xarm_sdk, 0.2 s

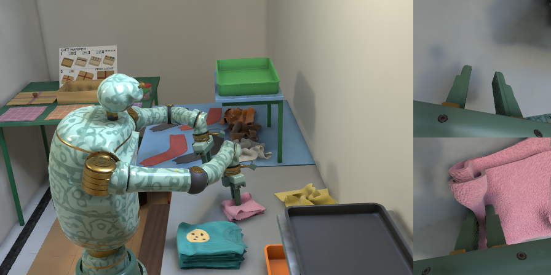R 535 68 21, 10 -18 -98, 40 -90 20, 11. L 429 228 102, 17 -9 -98, -36 -93 3, 30. Base. Camera 457 -1596 1027, -2 92 -40, 100 0 -5
right.set_servo_cartesian([535.3, 67.5, 21.4, 168.5, -0.9, 24.2])
right.set_gripper_position(86)
left.set_servo_cartesian([429.1, 228.4, 102.3, 178.5, -11.1, -20.9])
left.set_gripper_position(235)
base.move(0.0, 0.0, 0.0)

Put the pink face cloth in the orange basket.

right.set_servo_cartesian([535.9, 63.3, 20.9, 168.4, -0.6, 24.0])
right.set_gripper_position(46)
left.set_servo_cartesian([430.0, 228.2, 102.0, 178.5, -11.1, -20.9])
base.move(-0.2, -0.1, 0.0)
